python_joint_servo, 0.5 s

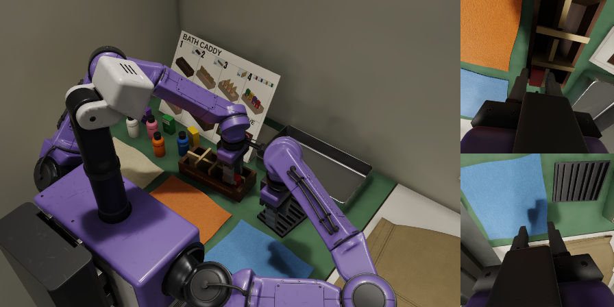R joints 111 65 93 131 -25 -126 21, 357 -206 162, 0 0 -100, 100 1 0, 39. L joints 144 0 40 99 135 64 -50, 454 10 86, 0 0 -100, 99 11 0, 36. Torso joints 610. Base. Camera -251 -552 1062, 55 45 -70, 63 -78 0
right.servo_j([1.933, 1.142, 1.622, 2.286, -0.434, -2.191, 0.374])
right.gripper.move(0.039)
left.servo_j([2.505, -0.001, 0.701, 1.725, 2.352, 1.122, -0.878])
left.gripper.move(0.036)
torso.move(0.610)
base.move(0.000, 0.000, 0.000)

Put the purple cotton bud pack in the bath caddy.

right.servo_j([1.936, 1.140, 1.622, 2.284, -0.429, -2.194, 0.377])
left.servo_j([2.614, 0.118, 0.683, 1.743, 2.324, 1.268, -1.020])
torso.move(0.609)
